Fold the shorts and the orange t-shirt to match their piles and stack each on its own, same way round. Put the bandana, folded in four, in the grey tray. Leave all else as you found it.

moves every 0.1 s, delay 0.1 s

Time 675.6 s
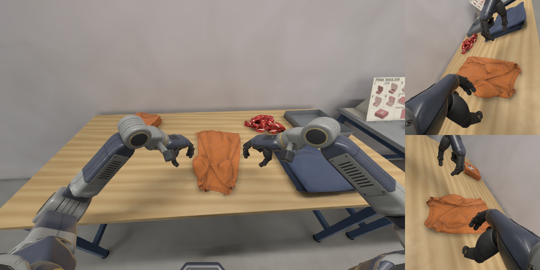C540 R556604340497600503430496571047t515516624i524577625m506578625r490540566l478539560e623586267 L483604340503600502430504429047t515484624i524422625m507422625r490460566l479461559e407600291 E500540

R519493529499492498500e495488520 L489493530499508501500
R517495532499492499500e492491523 L491494532499508501500
R516495533499492499500e489489527 L492495533500508501500
R512497528500493498500e490490523 L494497529500507501500
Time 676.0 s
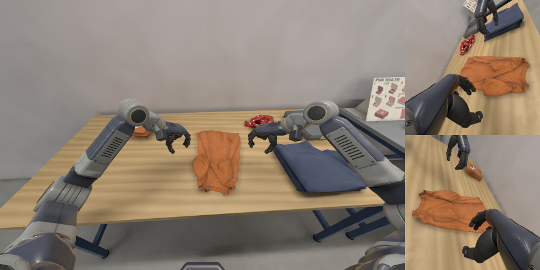C540 R564602354499600500422499562047t515516624i524577625m506578625r490540566l478539560e621580275 L479601354501600500422501438047t515484624i524422625m507422625r490460566l479461559e408594296 E500540

R508498520500495499500 L496499521500505501500
R504499510 L498499510
hold
hold
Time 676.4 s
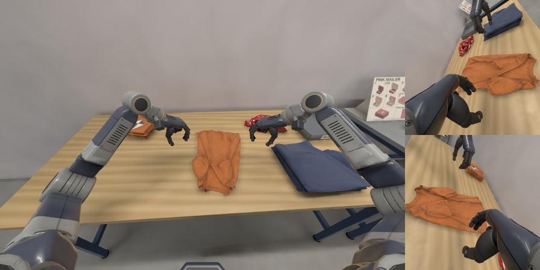C540 R567601361500600499418500557047t515516624i524577625m506578625r490540566l478539560e618577282 L477601362500600500418500443047t515484624i524422625m507422625r490460566l479461559e411589299 E500540

hold
hold
B507499500
B520498499
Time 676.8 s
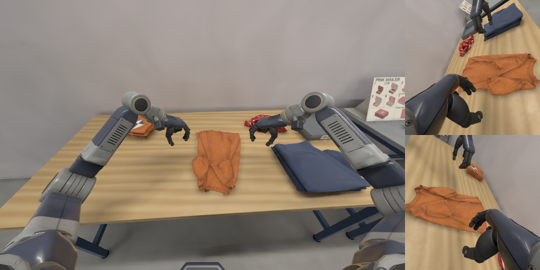C540 R567601362500600500418500558047t515516624i524577625m506578625r490540566l478539560e618577283 L477601362500600500418500443047t515484624i524422625m507422625r490460566l479461559e411589300 E500540

B532497498
B539496498
B541496498
B537496498
